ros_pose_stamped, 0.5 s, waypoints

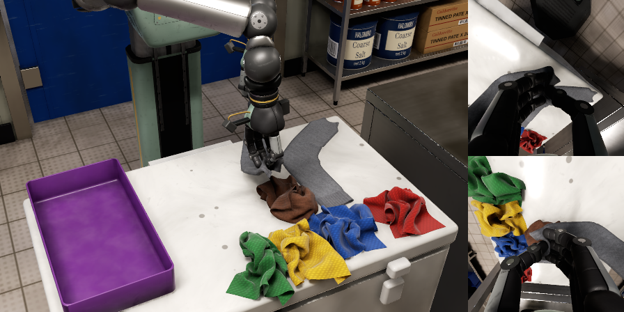R 631 -21 998, 7 6 -100, -99 -7 -8, 0, tips 0 -5 143, 23 4 145, 0 12 148, -23 4 144. L 382 85 999, 0 1 -100, -50 87 1, 0, tips 0 7 142, 23 -6 144, 0 -11 146, -23 -6 144. Base. Camera 1524 -527 1780, -72 34 -60, 43 90 0
right_pose: {position: {x: 0.6305, y: -0.0208, z: 0.9982}, orientation: {x: -0.733, y: 0.679, z: -0.008, w: 0.045}}
right_gripper: {position: 0.0000}
right_thumb: {thumb_x: 0.0000, thumb_y: -0.0051, thumb_z: 0.1432}
right_index: {index_x: 0.0230, index_y: 0.0044, index_z: 0.1448}
right_middle: {middle_x: 0.0000, middle_y: 0.0122, middle_z: 0.1475}
right_ring: {ring_x: -0.0230, ring_y: 0.0036, ring_z: 0.1443}
left_pose: {position: {x: 0.3816, y: 0.0851, z: 0.9992}, orientation: {x: -0.259, y: 0.966, z: 0.004, w: 0.001}}
left_gripper: {position: 0.0000}
left_thumb: {thumb_x: 0.0000, thumb_y: 0.0067, thumb_z: 0.1420}
left_index: {index_x: 0.0230, index_y: -0.0061, index_z: 0.1444}
left_middle: {middle_x: 0.0000, middle_y: -0.0107, middle_z: 0.1462}
left_ring: {ring_x: -0.0230, ring_y: -0.0060, ring_z: 0.1445}
base: {forward: 0.0000, left: 0.0000, turn_left: 0.000}

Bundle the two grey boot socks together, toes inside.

right_pose: {position: {x: 0.6254, y: 0.0954, z: 0.9917}, orientation: {x: -0.715, y: 0.694, z: -0.017, w: 0.083}}
right_thumb: {thumb_x: 0.0000, thumb_y: 0.0017, thumb_z: 0.1400}
right_index: {index_x: 0.0230, index_y: 0.0041, index_z: 0.1448}
right_middle: {middle_x: 0.0000, middle_y: 0.0039, middle_z: 0.1448}
right_ring: {ring_x: -0.0230, ring_y: 0.0033, ring_z: 0.1443}
left_pose: {position: {x: 0.3613, y: 0.1808, z: 0.9930}, orientation: {x: -0.268, y: 0.963, z: 0.004, w: 0.002}}
left_gripper: {position: 0.0001}
left_thumb: {thumb_x: 0.0000, thumb_y: 0.0034, thumb_z: 0.1408}
left_index: {index_x: 0.0230, index_y: -0.0060, index_z: 0.1444}
left_middle: {middle_x: 0.0000, middle_y: -0.0066, middle_z: 0.1442}
left_ring: {ring_x: -0.0230, ring_y: -0.0066, ring_z: 0.1445}
base: {forward: -0.0002, left: 0.0001, turn_left: 0.000}
